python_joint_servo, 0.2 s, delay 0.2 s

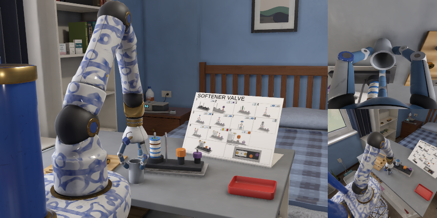R joints 3 28 12 123 -12 29 -52, 437 48 68, 1 0 -100, 34 94 0, 50, tips 0 -31 146, 29 17 146, -30 17 146. Torso joints 564. Base. Camera -643 -573 510, 89 42 -19, 42 -91 -2
arm.servo_j([0.059, 0.496, 0.216, 2.149, -0.211, 0.510, -0.911])
arm.gripper.move(0.050)
arm.move_thumb(0.000, -0.031, 0.146)
arm.move_index(0.029, 0.017, 0.146)
arm.move_middle(-0.030, 0.017, 0.146)
torso.move(0.564)
base.move(0.000, 0.000, 0.000)

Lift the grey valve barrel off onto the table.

arm.servo_j([0.065, 0.484, 0.222, 2.148, -0.207, 0.523, -0.919])
arm.gripper.move(0.059)
arm.move_thumb(0.000, -0.038, 0.146)
arm.move_index(0.034, 0.020, 0.146)
arm.move_middle(-0.035, 0.020, 0.146)
